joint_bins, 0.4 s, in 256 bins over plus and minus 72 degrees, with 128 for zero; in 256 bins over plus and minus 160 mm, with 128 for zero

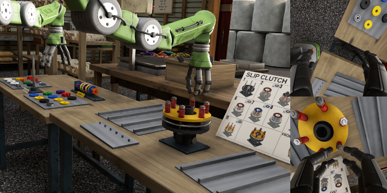R joints 14 36 27 42 132 132 68, 636 -333 1013, 0 0 -100, 64 77 0, 26, tips 18 -22 146, 18 20 146, -18 18 146, -18 -18 146. L joints 22 37 39 26 136 126 -62, 623 416 1036, 1 0 -100, 100 9 1, 126, tips 19 74 147, 18 -74 147, -18 -74 146, -18 74 147. Torso joints 819. Base. Camera -482 -799 1250, 83 52 -22, 54 -84 6

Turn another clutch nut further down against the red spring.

130 110 151 126 123 135 56 47 128 128 128 128 128 128 128 128 128 128 128 128 128 128 128 128 128 128 128 255 128 128 128 128 128 128 128 128 128 128 128 128 128 128 128 128
